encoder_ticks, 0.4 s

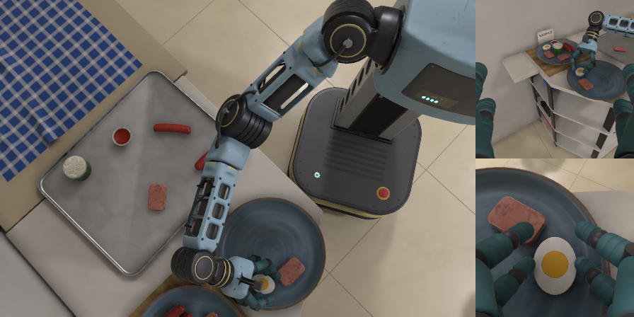R joints 38 34 -21 62 86 -91 3, 543 -239 45, 1 72 -69, 100 -2 0, 34, tips 19 -25 131, 19 25 131, -19 26 131, -19 -26 131. L joints 12 39 12 132 -86 71 -116, 446 153 338, 47 -85 -25, -88 -47 -5, 112, tips 19 66 131, 19 -66 131, -19 -66 131, -19 66 131. Torso joints 635. Base. Camera 514 -318 1104, -22 -6 -97, -27 96 0
2477,2435,1804,2752,3022,1011,2082,34,19,-25,131,19,25,131,-19,26,131,-19,-26,131,2187,2492,2186,3546,1065,2850,724,112,19,66,131,19,-66,131,-19,-66,131,-19,66,131,635,0,0,2048

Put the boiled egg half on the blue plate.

2477,2435,1804,2752,3022,1011,2082,52,19,-34,131,19,34,131,-19,17,127,-19,-15,127,2187,2492,2186,3546,1065,2850,724,112,19,66,131,19,-66,131,-19,-66,131,-19,66,131,635,0,0,2048
